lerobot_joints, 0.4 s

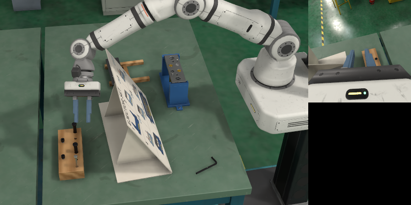R joints -1 55 64 50 62 77, 782 158 1060, 13 68 -72, 98 -21 -1, 28. Torso joints 601. Base. Camera 807 1393 2195, -16 -74 -66, -98 20 1
{"j1.pos": -0.6, "j2.pos": 55.2, "j3.pos": 63.9, "j4.pos": 50.3, "j5.pos": 61.7, "j6.pos": 77.5, "grip.pos": 25, "t1.pos": 601.3, "forward.pos": 0.0, "left.pos": 0.0, "turn_left.pos": 0.0}

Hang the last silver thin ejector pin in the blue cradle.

{"j1.pos": -3.1, "j2.pos": 68.4, "j3.pos": 49.3, "j4.pos": 50.3, "j5.pos": 62.2, "j6.pos": 78.1, "grip.pos": 25, "t1.pos": 601.4, "forward.pos": -0.1, "left.pos": 0.0, "turn_left.pos": 0.0}
